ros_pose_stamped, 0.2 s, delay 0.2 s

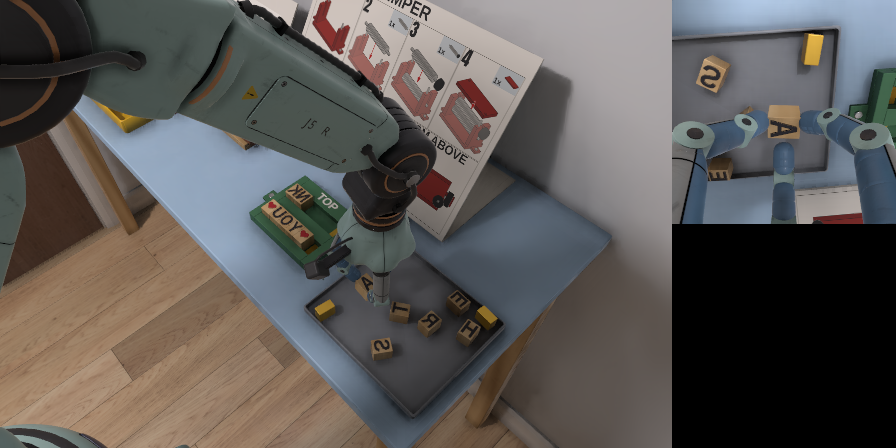R 441 -64 74, 0 5 -100, 55 83 4, 24, tips 0 -22 147, 19 11 147, -14 8 144. Base. Camera 158 -330 687, 40 47 -79, 74 -67 -3
pose: {position: {x: 0.4411, y: -0.0639, z: 0.0744}, orientation: {x: -0.289, y: -0.957, z: -0.025, w: 0.007}}
gripper: {position: 0.0241}
thumb: {thumb_x: 0.0000, thumb_y: -0.0219, thumb_z: 0.1467}
index: {index_x: 0.0185, index_y: 0.0113, index_z: 0.1469}
middle: {middle_x: -0.0144, middle_y: 0.0081, middle_z: 0.1444}
base: {forward: 0.0000, left: 0.0000, turn_left: 0.000}

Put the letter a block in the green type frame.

pose: {position: {x: 0.4644, y: 0.0197, z: 0.0744}, orientation: {x: -0.601, y: -0.798, z: -0.047, w: -0.004}}
gripper: {position: 0.0100}
thumb: {thumb_x: 0.0000, thumb_y: -0.0177, thumb_z: 0.1452}
index: {index_x: 0.0155, index_y: 0.0063, index_z: 0.1449}
middle: {middle_x: -0.0154, middle_y: 0.0091, middle_z: 0.1453}
base: {forward: -0.0001, left: 0.0001, turn_left: 0.000}
